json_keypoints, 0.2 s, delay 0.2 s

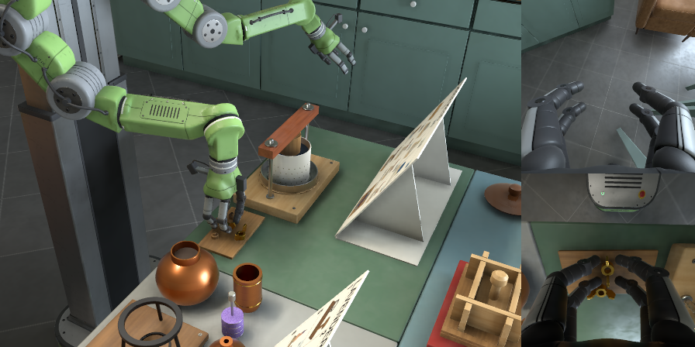R 383 -89 830, 0 0 -100, -5 100 0, 20, tips 18 -18 147, 18 18 147, -18 18 147, -18 -18 146. L 348 665 928, 32 56 -77, 87 -50 0, 69, tips 19 43 147, 18 -43 146, -18 -42 147, -18 43 146. Base. Camera 950 -974 1676, -39 73 -56, 88 48 1
{"right": {"points": [382.6, -88.8, 949.5, 383.5, -108.7, 829.5, 381.7, -68.5, 829.6], "thumb": [18.4, -18.2, 146.7], "index": [18.4, 18.0, 146.5], "middle": [-18.4, 17.7, 146.7], "ring": [-18.4, -18.0, 146.3]}, "left": {"points": [309.5, 598.7, 1020.3, 386.7, 643.0, 928.2, 309.3, 687.6, 928.1], "thumb": [18.7, 42.7, 146.6], "index": [18.4, -42.6, 146.3], "middle": [-18.4, -42.4, 146.8], "ring": [-18.4, 42.6, 146.5]}, "base": [0.0, 0.0, 0.000]}

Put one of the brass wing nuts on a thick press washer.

{"right": {"points": [382.4, -88.8, 949.8, 383.2, -103.1, 829.8, 381.9, -74.0, 829.8], "thumb": [18.4, -11.9, 146.7], "index": [18.4, 13.0, 146.5], "middle": [-18.4, 12.6, 146.7], "ring": [-18.4, -14.0, 146.3]}, "left": {"points": [309.3, 598.6, 1020.4, 386.8, 642.8, 928.4, 308.8, 687.8, 928.3], "thumb": [18.7, 43.4, 146.6], "index": [18.4, -42.5, 146.3], "middle": [-18.4, -42.6, 146.8], "ring": [-18.4, 42.5, 146.5]}}
